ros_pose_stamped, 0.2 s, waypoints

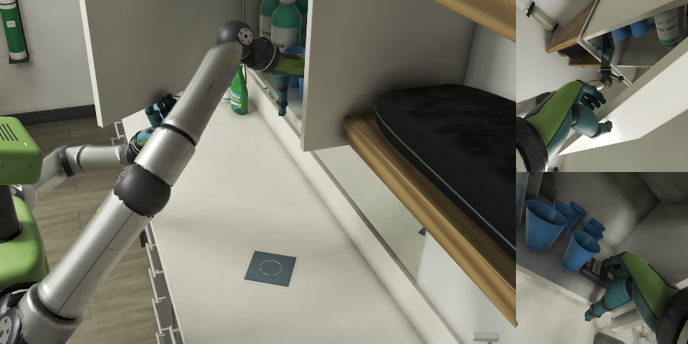R 686 -110 1537, 31 -3 -95, 94 -16 31, 96, tips 15 -12 123, 21 106 124, 4 106 125, -13 107 122, -28 104 102. L 440 135 1488, -9 -4 100, -49 87 -1, 38, tips 15 -20 124, 21 -73 125, 4 -73 125, -12 -74 122, -27 -76 109. Camera 70 -1073 2072, 39 75 -53, 89 -45 1
right_pose: {position: {x: 0.6855, y: -0.1102, z: 1.5368}, orientation: {x: 0.753, y: 0.639, z: 0.109, w: 0.115}}
right_gripper: {position: 0.0960}
right_thumb: {thumb_x: 0.0149, thumb_y: -0.0121, thumb_z: 0.1230}
right_index: {index_x: 0.0211, index_y: 0.1057, index_z: 0.1242}
right_middle: {middle_x: 0.0039, middle_y: 0.1063, middle_z: 0.1253}
right_ring: {ring_x: -0.0125, ring_y: 0.1067, ring_z: 0.1216}
right_little: {little_x: -0.0281, little_y: 0.1044, little_z: 0.1022}
left_pose: {position: {x: 0.4402, y: 0.1349, z: 1.4880}, orientation: {x: 0.010, y: -0.048, z: 0.254, w: 0.966}}
left_gripper: {position: 0.0381}
left_thumb: {thumb_x: 0.0147, thumb_y: -0.0202, thumb_z: 0.1243}
left_index: {index_x: 0.0210, index_y: -0.0734, index_z: 0.1254}
left_middle: {middle_x: 0.0040, middle_y: -0.0731, middle_z: 0.1252}
left_ring: {ring_x: -0.0125, ring_y: -0.0737, ring_z: 0.1217}
left_little: {little_x: -0.0274, little_y: -0.0758, little_z: 0.1094}

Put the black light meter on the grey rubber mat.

right_pose: {position: {x: 0.6854, y: -0.1092, z: 1.5308}, orientation: {x: 0.753, y: 0.638, z: 0.110, w: 0.115}}
right_thumb: {thumb_x: 0.0149, thumb_y: -0.0120, thumb_z: 0.1231}
right_index: {index_x: 0.0211, index_y: 0.1056, index_z: 0.1243}
right_ring: {ring_x: -0.0126, ring_y: 0.1067, ring_z: 0.1216}
left_gripper: {position: 0.0377}
left_thumb: {thumb_x: 0.0147, thumb_y: -0.0205, thumb_z: 0.1243}
left_index: {index_x: 0.0210, index_y: -0.0731, index_z: 0.1258}
left_middle: {middle_x: 0.0040, middle_y: -0.0737, middle_z: 0.1249}
left_ring: {ring_x: -0.0125, ring_y: -0.0736, ring_z: 0.1217}
left_little: {little_x: -0.0273, little_y: -0.0757, little_z: 0.1094}
